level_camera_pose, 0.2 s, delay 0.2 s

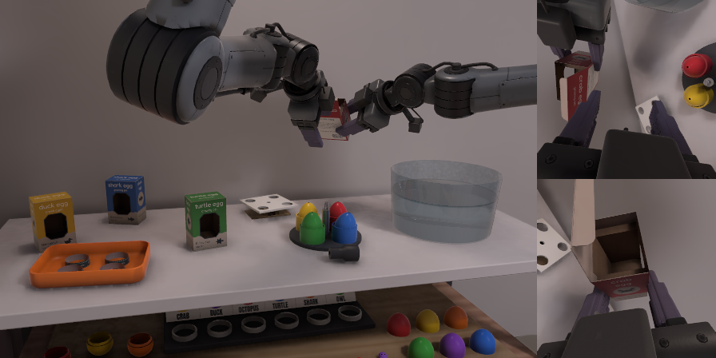R 175 150 1107, -52 42 75, 25 -76 60, 48. L 102 145 984, 30 64 70, -25 76 -60, 64. Base. Camera 371, 0 25 97, 100 0 0
R544537527448542575525424560048 L525536496530564570475576440064 B500500500

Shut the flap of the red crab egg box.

R544538527448542575525424560044 L530531506
